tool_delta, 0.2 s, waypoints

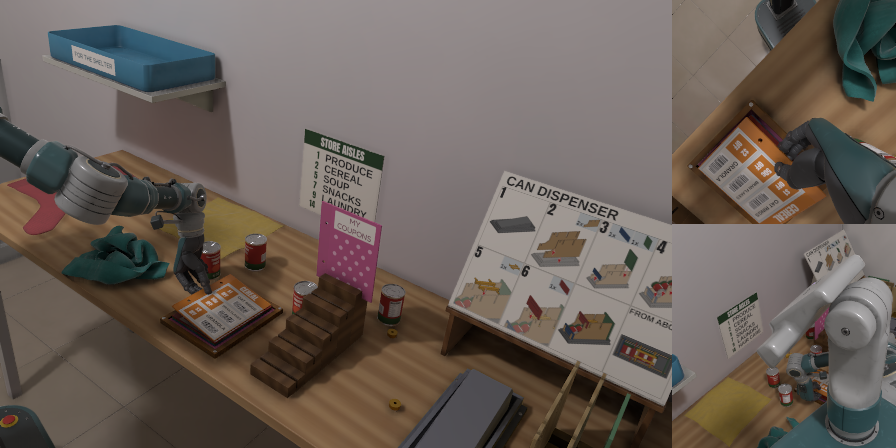R -230 814 1130, 64 61 -46, -59 78 21, 0, tips 15 40 124, 24 57 125, 5 53 126, -10 43 56, -22 41 51. Base. Camera 861, 5 47 88, 100 -10 0

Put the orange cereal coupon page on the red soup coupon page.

R500504503500500500500t500512496i499494498m500490495r500500500l501499501 B500500500
